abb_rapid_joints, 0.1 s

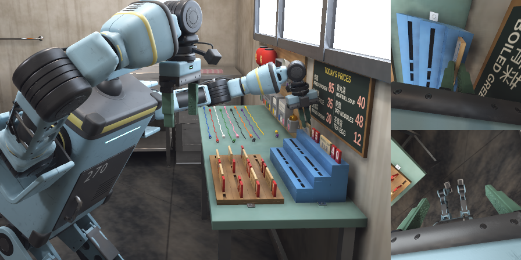R joints 161 30 -86 97 -53 107 -106, 414 -121 333, 0 0 -100, 0 -100 0, 110. L joints 123 65 -69 56 75 -95 -76, 573 641 146, 22 10 -97, 88 41 24, 8. Torso joints 331. Base. Camera 795 -901 541, -39 88 -27, 91 41 -1
T_ROB_R: MoveAbsJ [160.6,29.8,-86.3,97.2,-52.7,106.7,-105.8], vmax, fine, tool0;
T_ROB_R: g_MoveTo 110.0;
T_ROB_L: MoveAbsJ [123.2,64.6,-69.5,56.1,74.8,-94.5,-75.7], vmax, fine, tool0;
T_ROB_L: g_MoveTo 8.3;
Set_torso [331.1];
Set_base [0.0,0.0,0.0];

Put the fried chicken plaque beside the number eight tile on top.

T_ROB_R: MoveAbsJ [160.5,29.7,-86.4,97.1,-52.8,106.7,-105.9], vmax, fine, tool0;
T_ROB_L: MoveAbsJ [122.7,64.0,-69.4,55.0,74.4,-92.8,-76.2], vmax, fine, tool0;
T_ROB_L: g_MoveTo 7.2;
Set_base [0.1,0.1,0.0];
